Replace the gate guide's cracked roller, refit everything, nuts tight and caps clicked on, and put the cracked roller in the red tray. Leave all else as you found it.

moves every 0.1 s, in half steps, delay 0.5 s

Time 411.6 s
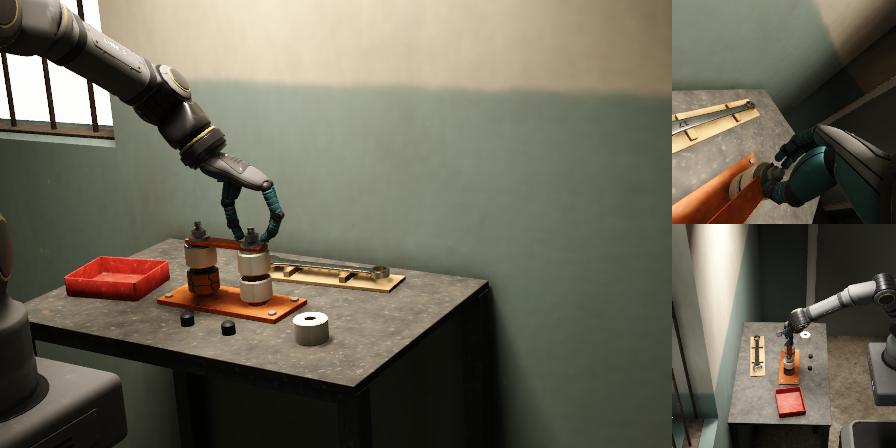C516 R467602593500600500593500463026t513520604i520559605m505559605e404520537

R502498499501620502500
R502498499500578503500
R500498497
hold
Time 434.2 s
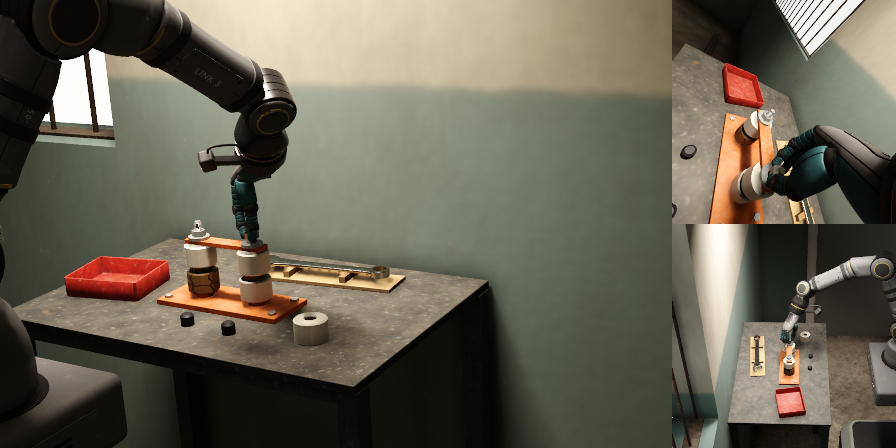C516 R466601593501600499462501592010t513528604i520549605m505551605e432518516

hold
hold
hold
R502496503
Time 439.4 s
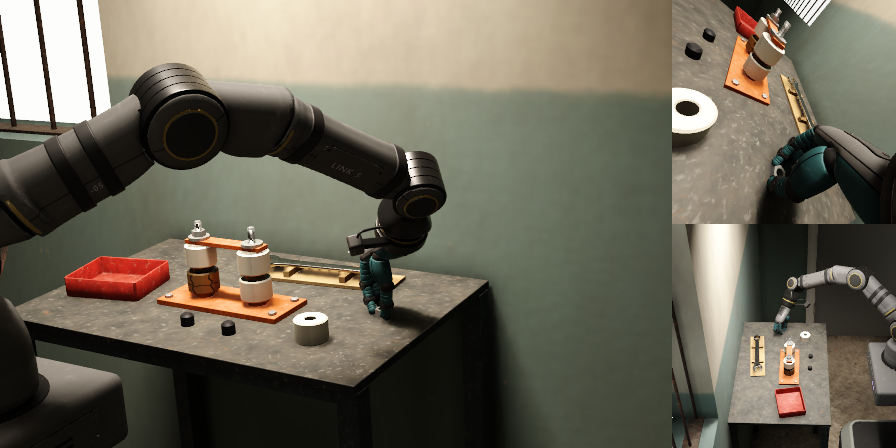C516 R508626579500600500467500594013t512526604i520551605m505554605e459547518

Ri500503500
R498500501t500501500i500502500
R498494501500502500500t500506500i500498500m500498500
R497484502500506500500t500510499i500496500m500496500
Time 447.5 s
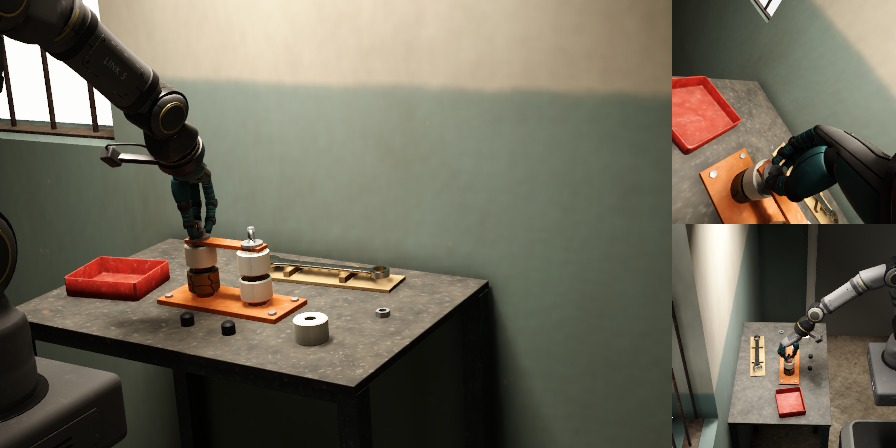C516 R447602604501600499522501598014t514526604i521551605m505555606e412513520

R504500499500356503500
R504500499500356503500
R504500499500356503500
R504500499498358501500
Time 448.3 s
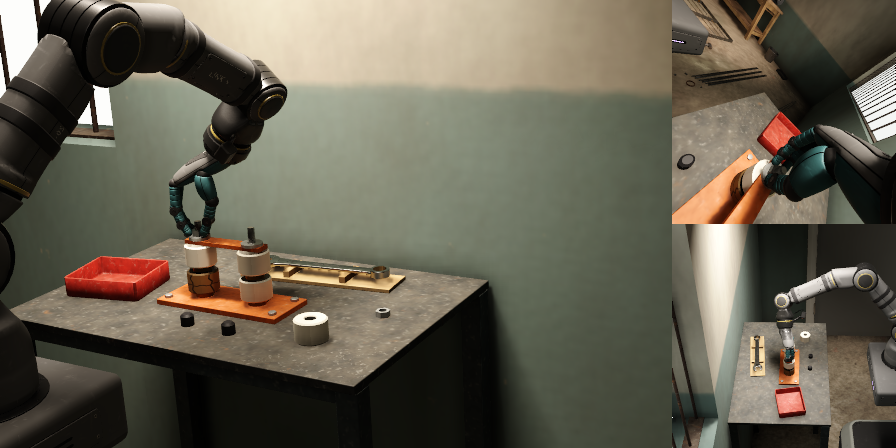C516 R447602604501600501402501522013t516527604i520551605m504554606e438532535

R503500500497446500500
hold
hold
hold
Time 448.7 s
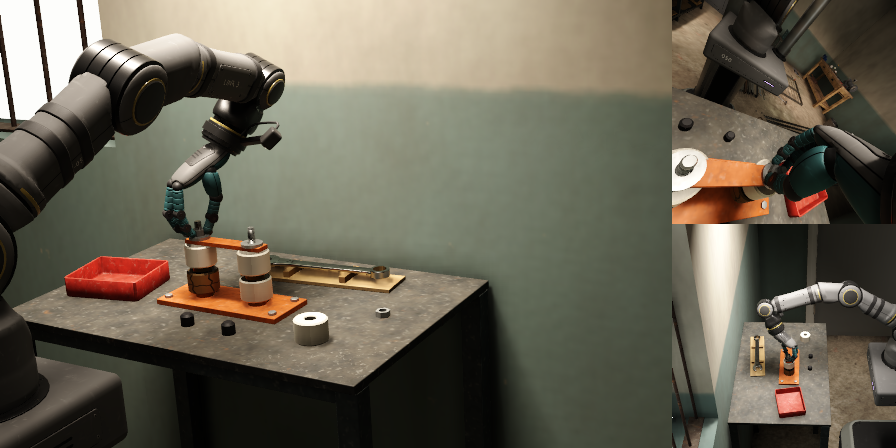C516 R447602604500600501412501453012t517528604i521551605m504555606e439543546

Rt498519493m500487495
Rt498513495i498494497m500491496
Rt496501499i499501499m501498498
Rt496493500i500506500m501503499
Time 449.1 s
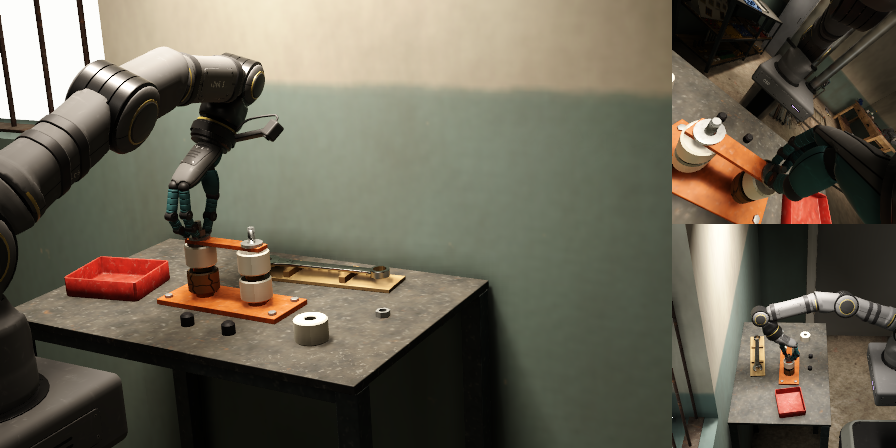C516 R447602604500600500432500426012t517528604i521551605m504555606e435550553

Rt496491500i500507500m501504499
Rt496491501m501504500
Rt498495500m500502500
Rt499499500i500501500
Rt500501500
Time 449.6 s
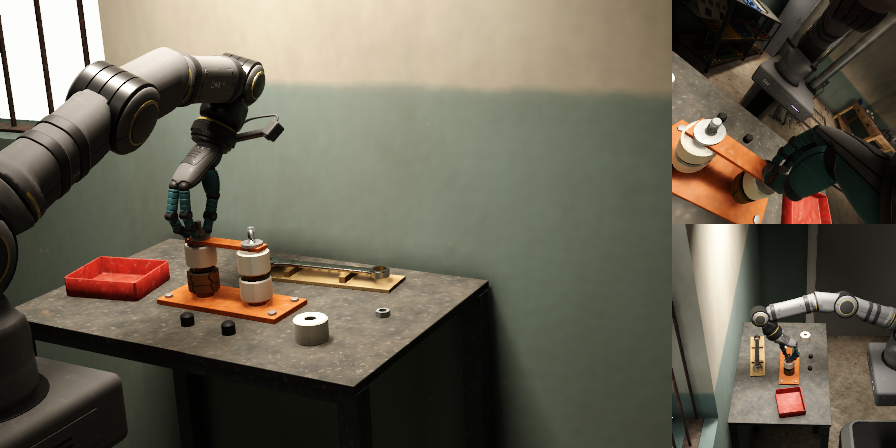C516 R448602604500600500432500427014t516527604i520553605m504555606e435550553

hold
R502500499500508500500
R502500499500544500500
R502500499501586502500
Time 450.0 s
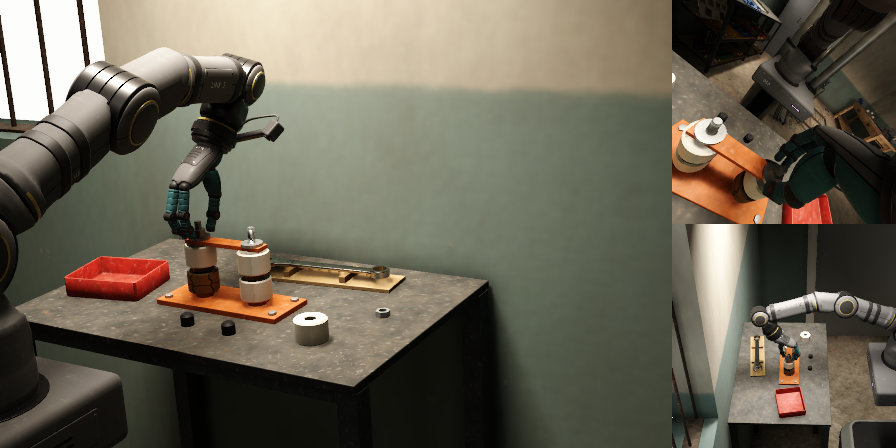C516 R448602604500600500432500427027t512519604i520559605m505559605e435550553

R500498497501620502500
R499498498501636502500
R499496498501642502500e501404413
R500498500501642502500
R502498499501642502500
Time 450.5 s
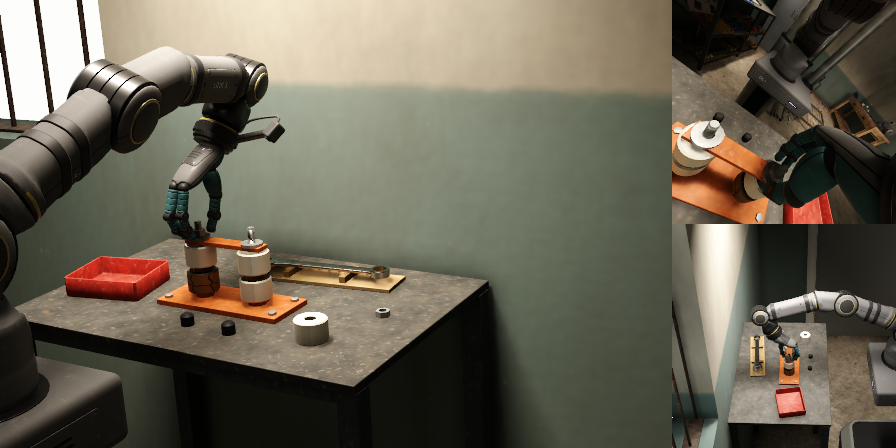C516 R448603604501600500424500435026t512520604i520559605m505559605e435550553

R502498499501642502500
R502498499500642500500
R502498499500642500500
R502500499500640500500
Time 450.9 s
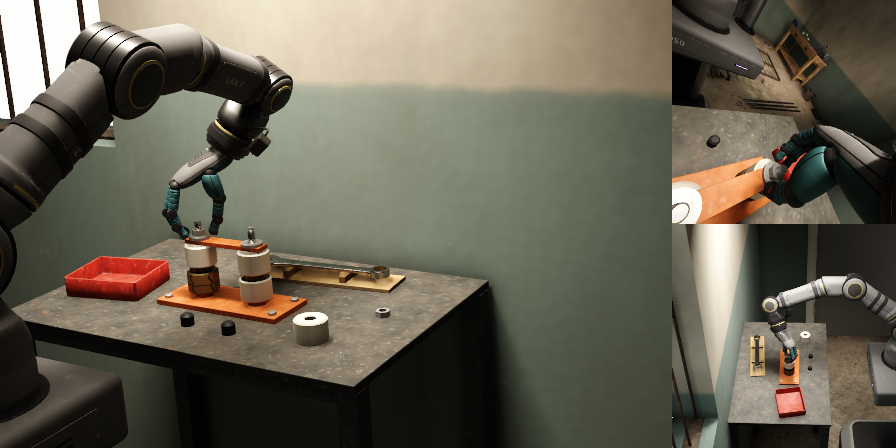C516 R447603604500600500400500504026t512520604i520559605m505559605e440538541

R503500498502636499500
R503500498502620499500
R502500499502602499500
R501498502502586499500
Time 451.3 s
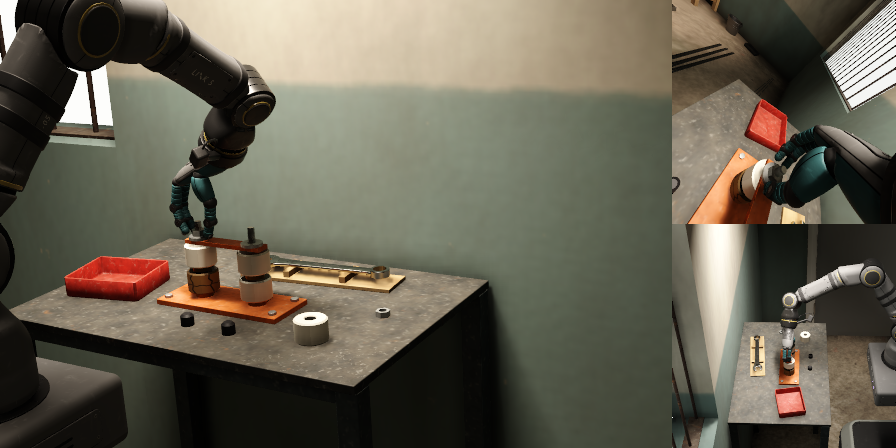C516 R447602604500600500434500575026t512520604i520559605m505559605e433523528

R501498502500578500500
R500498503501576502500
R500498503501576502500
R500498503503576500500
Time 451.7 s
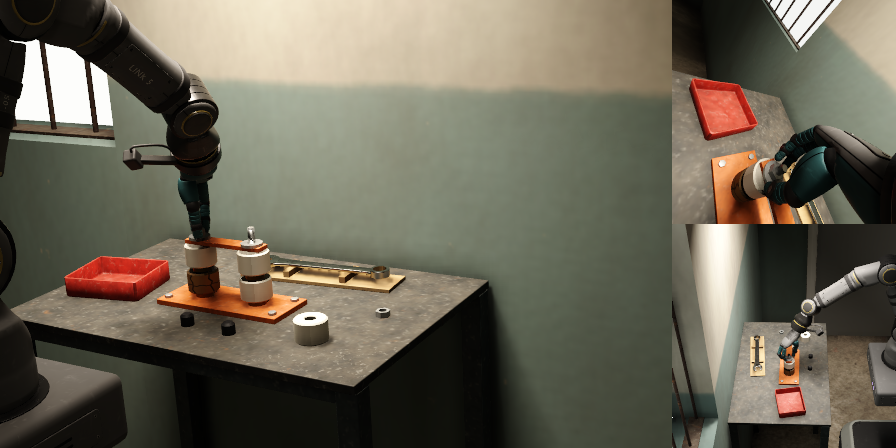C516 R448603604500600499502501600026t512520604i520559605m505559605e419515520

R501500502500588500500
R503498500500608497500e427520553
R504498502500628497500
R504496502500638497500
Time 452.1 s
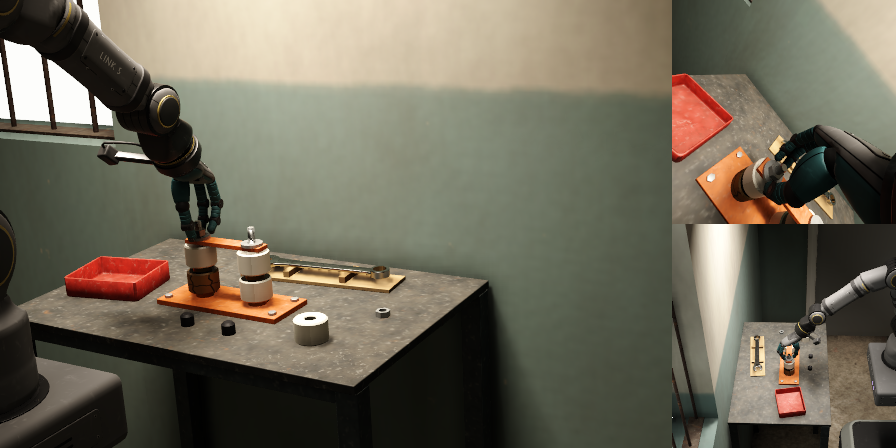C516 R448603604499600499545501589026t512520604i520559605m505559605e410513521

R501496502500642497500
R500498500499642498500
R497500500499642498500
R498502501500640500500
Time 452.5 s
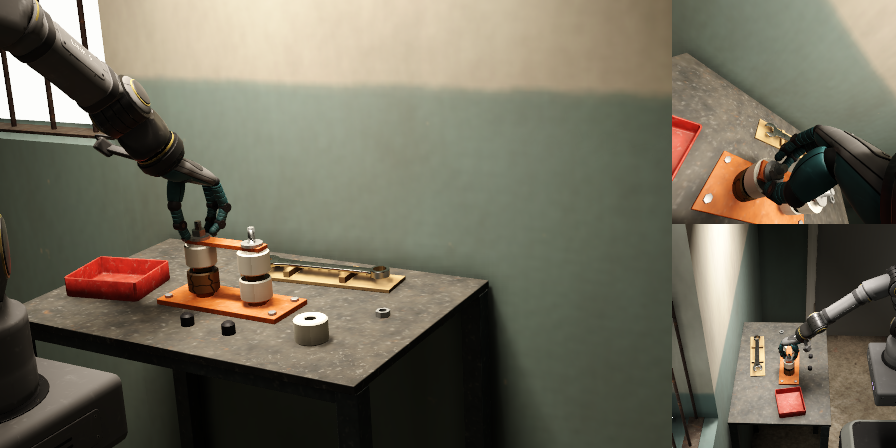C516 R448603604499600499588502547026t512520604i520559605m505559605e398515529

R500502500500640500500
R500502500500640503500
R500502497500640503500
R500500497500640503500
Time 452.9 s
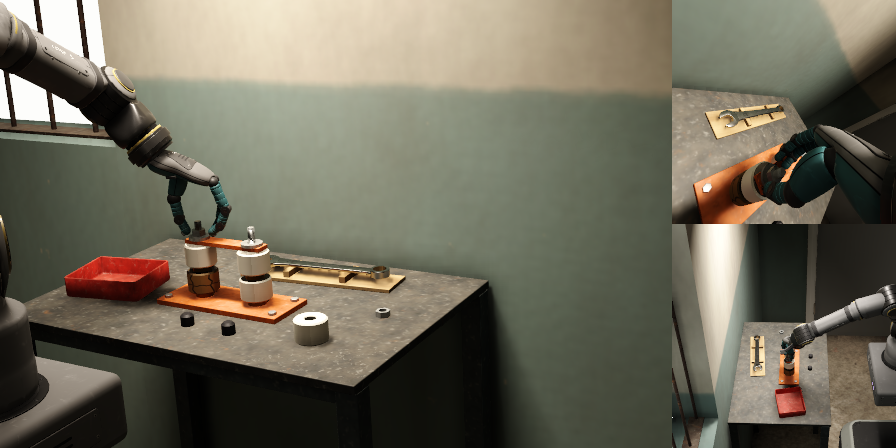C516 R448602604500600500598500479026t512520604i520559605m505559605e391522540

R500500497498612501500
R500498497498568501500
hold
R502498499501508502500
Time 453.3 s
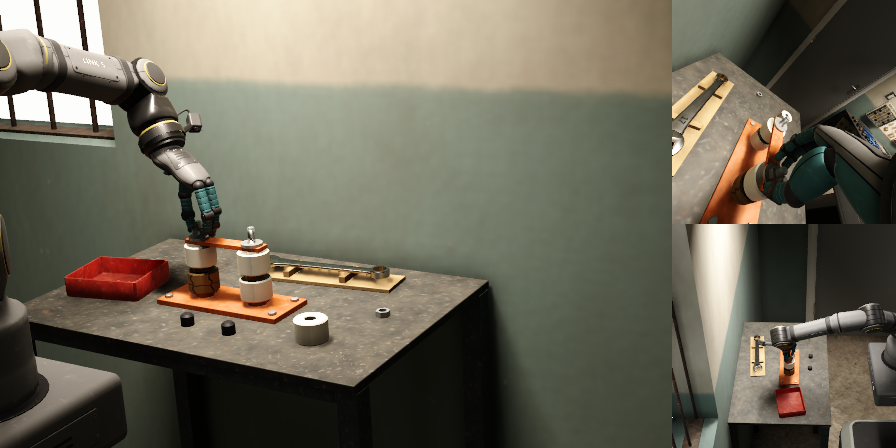C516 R448602605501600501552500415026t512520604i520559605m505559605e394537555

hold
hold
Rt500503500i500498500m500497500
Rt500508500i500492500m500492500
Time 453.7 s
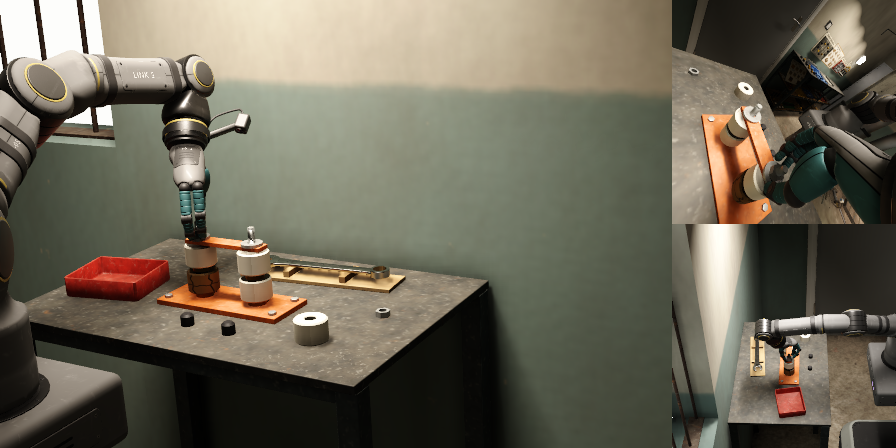C516 R447602604500600500496500400026t512520604i520559605m505559605e408549562

Rt500505500i500495500m500496500
Rt501505499i499498500m500498499
Rt501508497i499498499m500497498
Rt501512496i499496499m500494498
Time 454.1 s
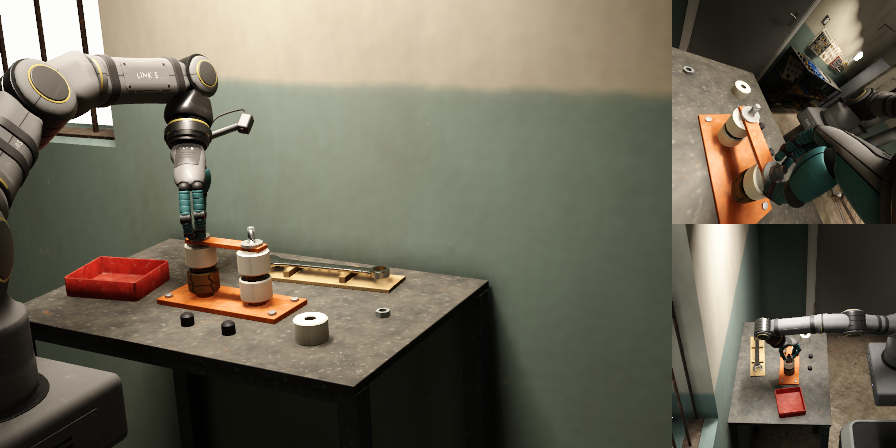C516 R448602604500600500495500400026t512520604i520559605m505559605e408549562

R502498499500490500500t501509497i500497499m500495498
R502498499500452500500
R502500499500408500500t501507498i500499499m500496498
R502498499500376500500
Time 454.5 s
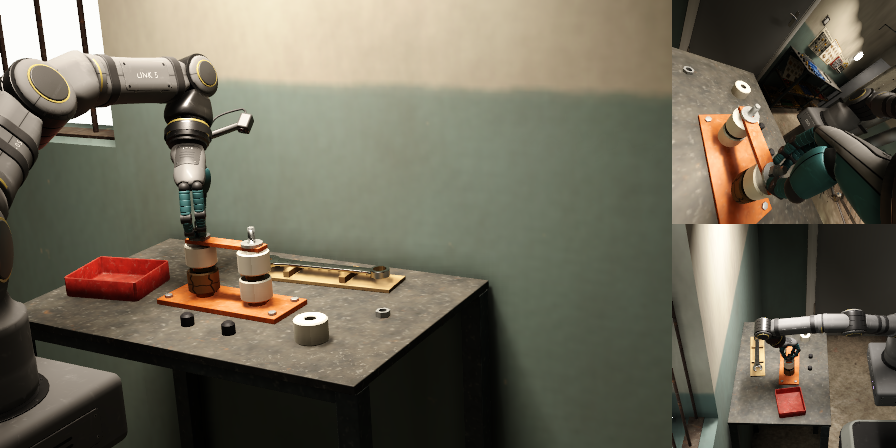C516 R448602604500600500495500400016t513526604i520554605m505555605e408549562

R500498497500362500500
R500498497499360498500t500508498i500498500
R500498497499358498500t500510497m500494498
R500498497499358498500t500511497i499497500
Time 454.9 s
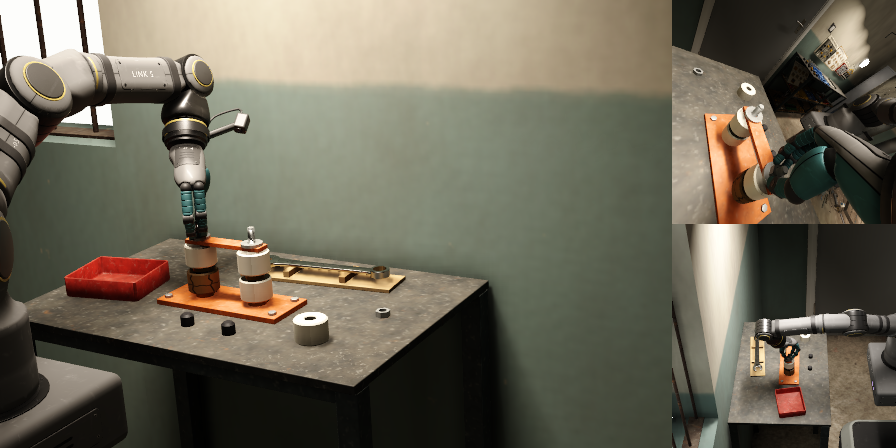C516 R448603604500600500515500401015t513527604i520553605m505556605e404546561

R500500497500358500500t500512496m500494498
R500500497500358500500i499498499
R502500496500360500500t499513496i500496499m500494498
R503500498500360500500m500496499
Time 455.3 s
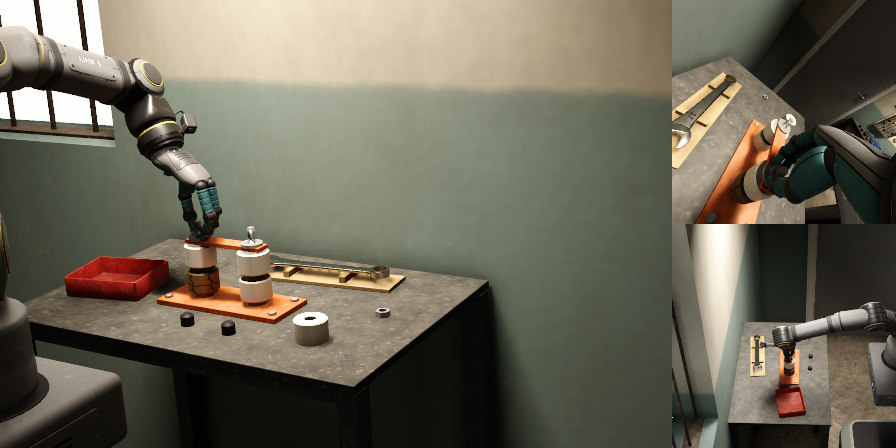C516 R448602604500600500580500441015t514526604i520553604m505556605e391532551

R503502498500364500500
R503500498502382499500
R503500498502402499500
R506500498502418499500
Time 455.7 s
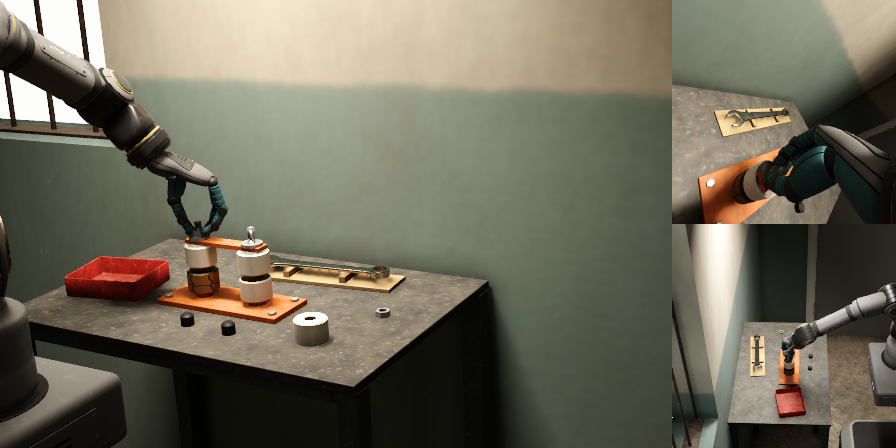C516 R447602604500600500600500507011t516528603i519551604m505552604e391521538

R506500498500426500500
R507500500500426500500
R506500501501424502500
R506500501501422502500
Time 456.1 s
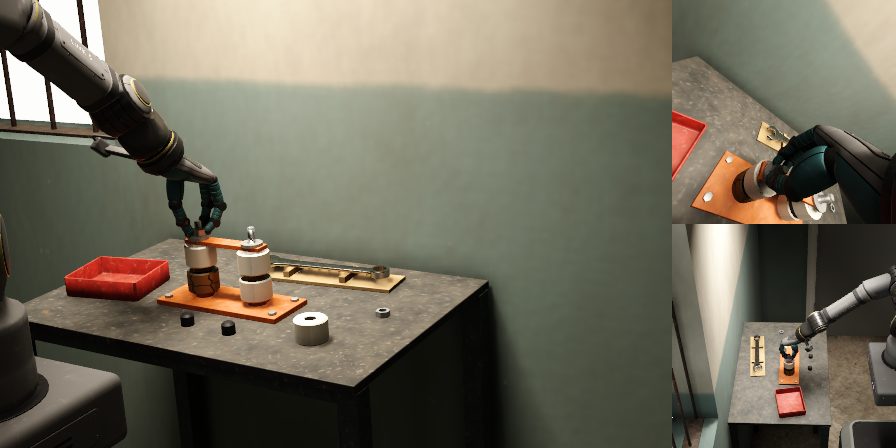C516 R447602604500600499569501572010t516529603i520551604m505552604e401514525

R506500501502408503500
R505500504500388503500
R505500504500370503500
R505500504500362503500
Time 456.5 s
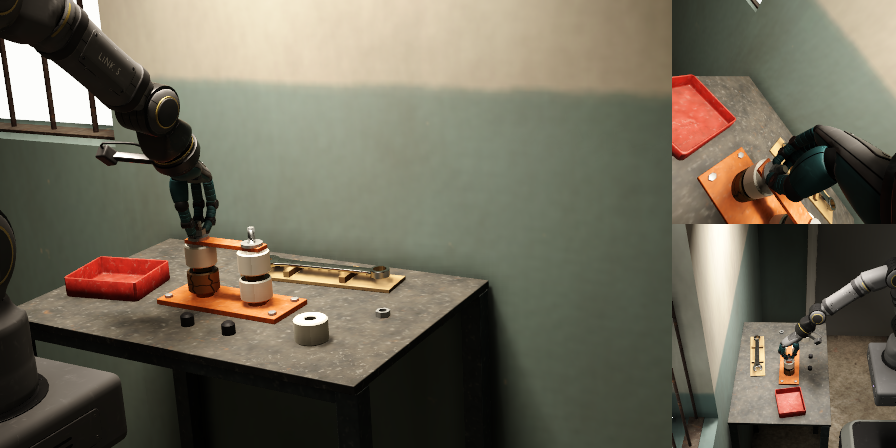C516 R447602604501600499532501595010t516529603i520551604m505552604e410513520

R504500502501360504500
R504500502501360504500
R504500502500360503500
R502500503500360503500
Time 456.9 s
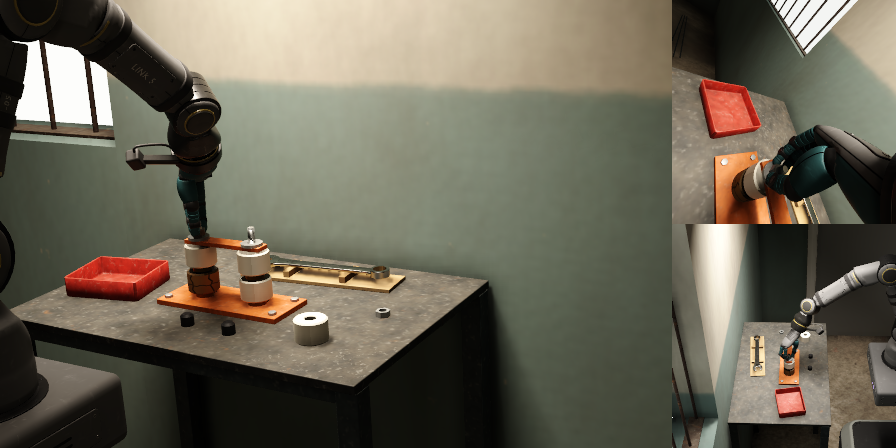C516 R447602604501600499469502595010t516529604i520551604m505552604e423516522

R502500503498360501500
R501502502498360501500
R501502502500360500500
R500502500498360501500
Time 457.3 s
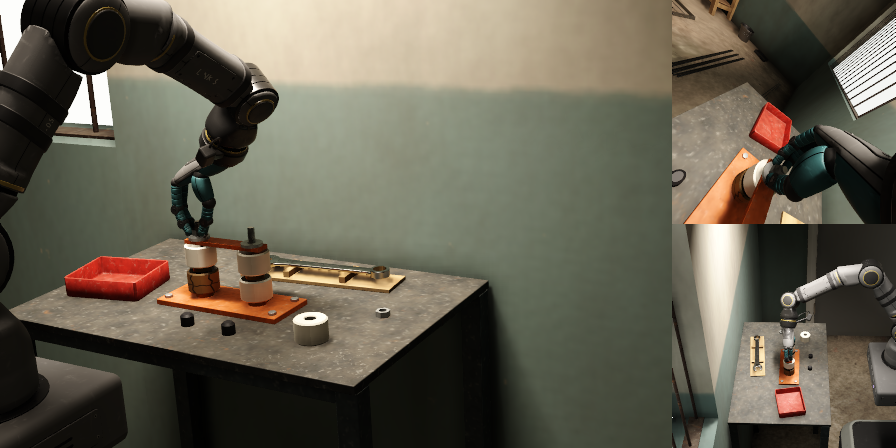C516 R447602604501600500415501553010t516528604i520551604m505552604e434524528

R500500500498392501500
R498500501497434500500
hold
hold
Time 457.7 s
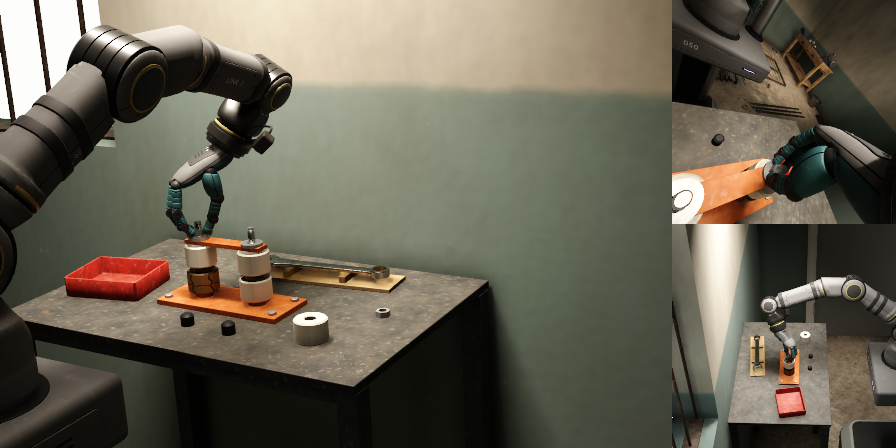C516 R448602604501600501403501476010t516529604i520551604m505552604e440539542

hold
Rt498509497
Rt499504499i500498500m500498500
Rt500499500i500501500m500501500
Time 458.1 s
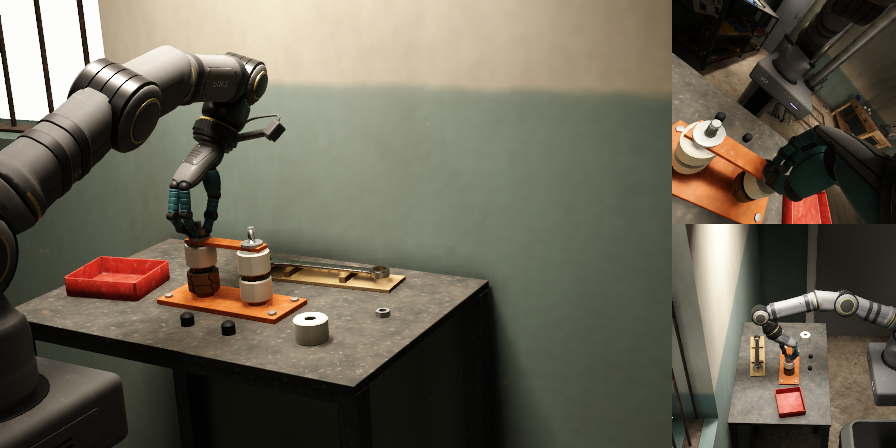C516 R448602604500600501431501428010t516529604i520551604m505552604e436549552

hold
Rt500499500i500502500m500502500
R502500499t499498500i500503500m500503500
Rt499497500i500504500m500504500
Rt499497500i500504500m500502500
Ri500504500m500501500
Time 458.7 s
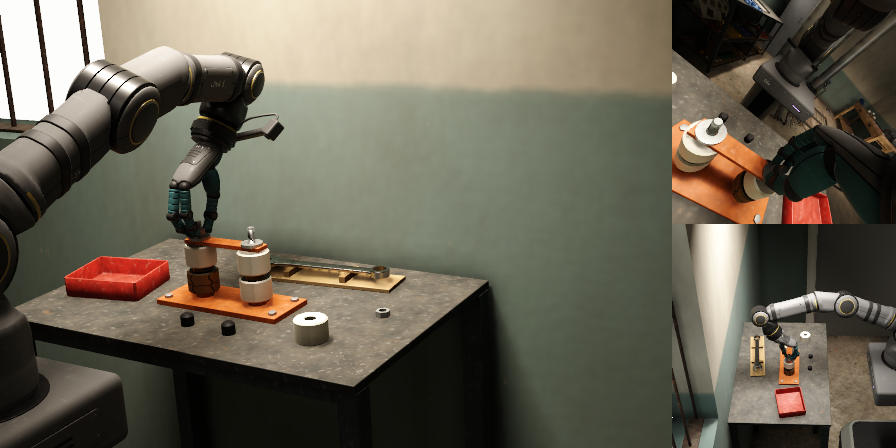C516 R448602604501600500432501426012t516527604i520552605m505553604e435550553

Rt499498500m500501500
hold
hold
Rt499498501i500500501m500501501
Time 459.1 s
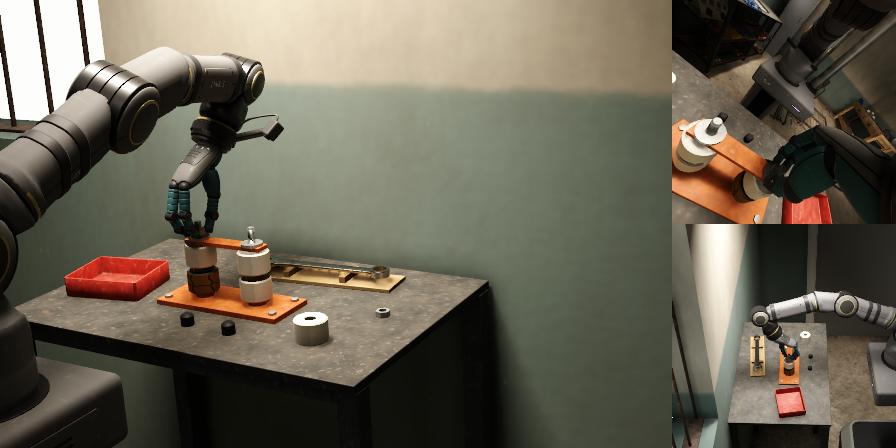C516 R448602604500600500432500427017t516525604i520554604m505555604e435550553

R500498500500532500500m500501501
R500498500500574500500t498498501i500500501
R502498499501614502500t499499500
R502498499501634502500m500501500
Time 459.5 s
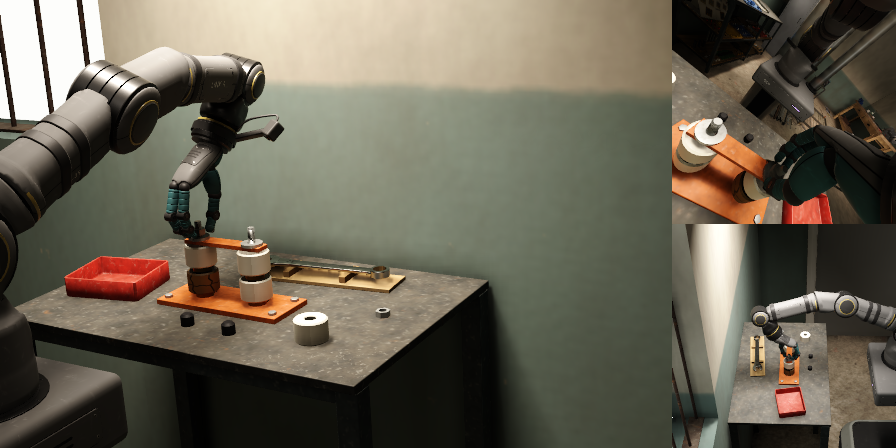C516 R448602604500600500432500427022t515523604i520558604m505557604e435550553

R500498497501640502500i500501500
R500498497501642502500
R500498497501642502500t499500500
R502498499501642502500
R502498499501642502500
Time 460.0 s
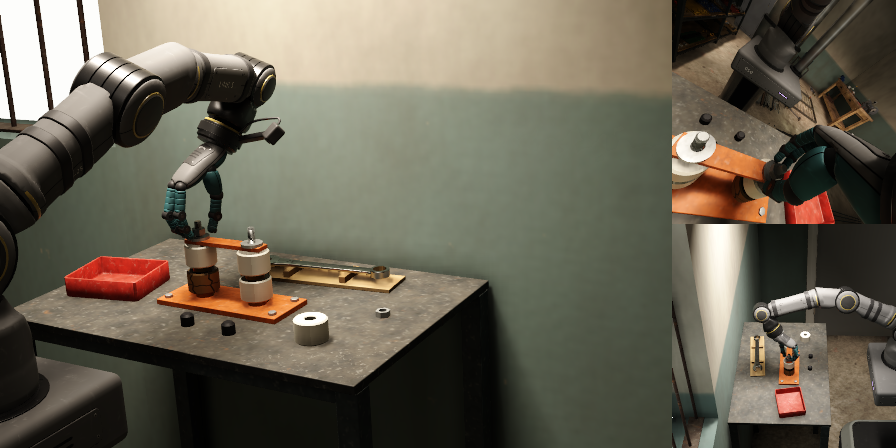C516 R448602604501600500413501451025t513520605i520558606m505558605e438546549

R502500499501642502500
R503500498500640500500
R503500498500640500500
R503500498500626500500
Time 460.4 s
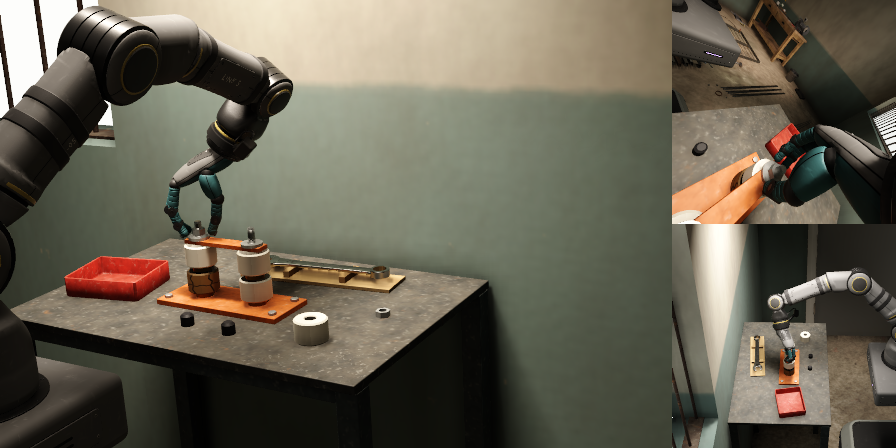C516 R447602604501600500404501527026t513520605i520559606m505559605e439531534

R502498499502606499500
R500498500502590499500
R501498502502580499500
R500498503502576499500
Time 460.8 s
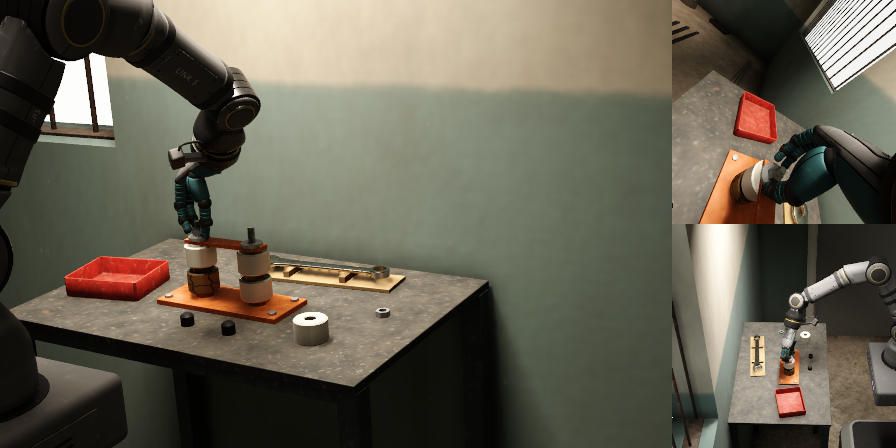C516 R447602604500600500453500588026t513520605i520559606m505559605e428519523

R500498503503576500500
R500498503501574502500
R500498503501584502500
R504498502500602500500e437516549
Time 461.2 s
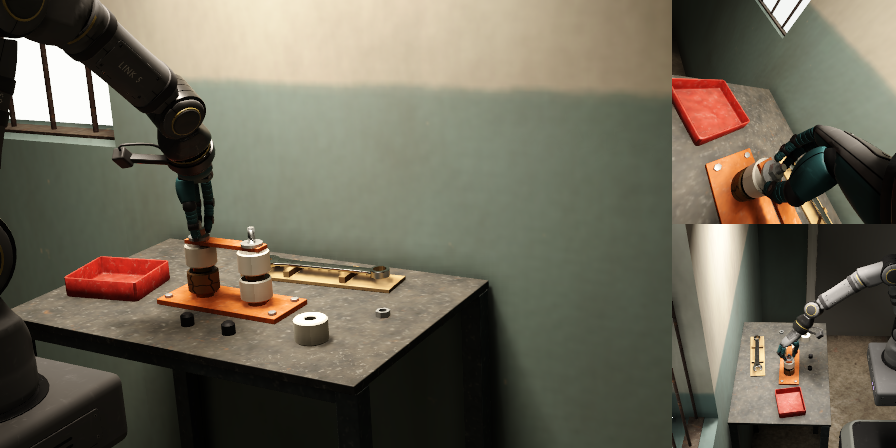C516 R448602604500600499523501597026t513520605i520559606m505559605e413513520

R504498502500622497500
R504496502499636496500
R502496503499642496500
R501498502499642498500
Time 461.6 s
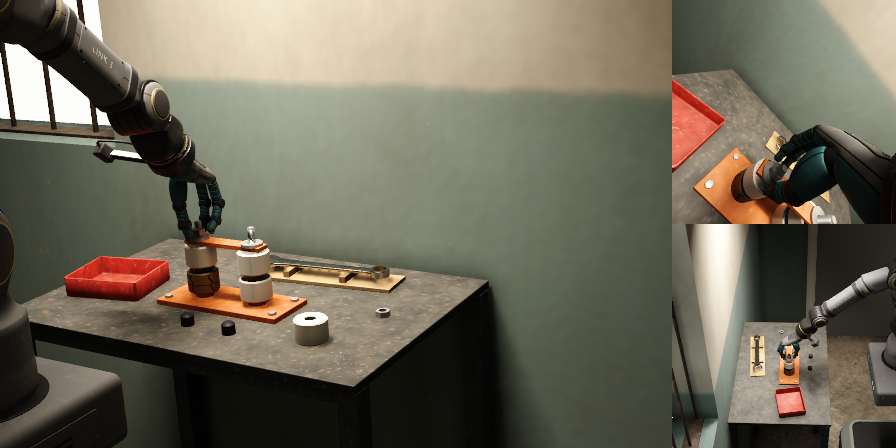C516 R447603604499600500556501583026t513520605i520559606m505559605e407513522

R498500501500642500500
R499502498500642500500
R499502498500640500500
R499502498498640501500
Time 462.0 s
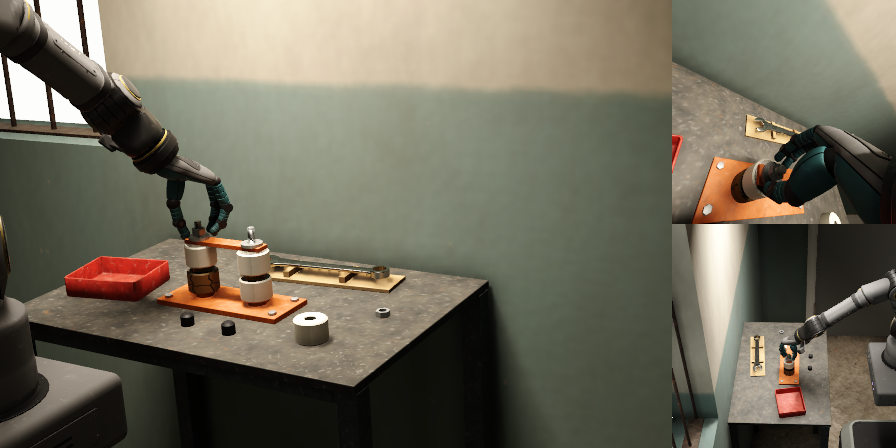C516 R448602604499600500594501535026t513520605i520559606m505559605e397516530

R499502498500640503500
R500502500500640503500
R502500499500622503500
R503500498498582501500
